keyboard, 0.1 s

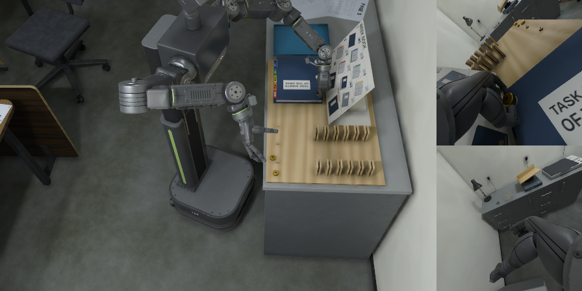R 69 1107 752, 83 53 -19, -44 41 -80, 81, tips 13 -10 103, 18 89 104, 3 90 105, -11 90 102, -24 88 86. L 360 1578 1362, 0 100 -1, 6 1 100, 15, tips 13 -21 90, 14 -58 92, 6 -38 53, -8 -35 47, -18 -35 43. Base. Camera 1624, -7 82 57, 100 8 0

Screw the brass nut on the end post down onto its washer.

L> w1 q6
